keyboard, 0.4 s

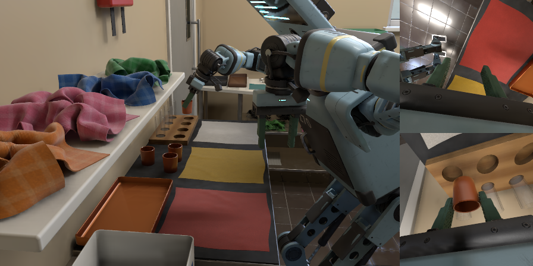R -59 405 1485, -50 87 8, -15 0 -99, 47. L 175 310 788, 0 100 -1, -100 0 -7, 59. Base. Camera 498, 0 34 94, 100 1 0

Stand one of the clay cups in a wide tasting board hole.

R> d1 f20 w17 x8
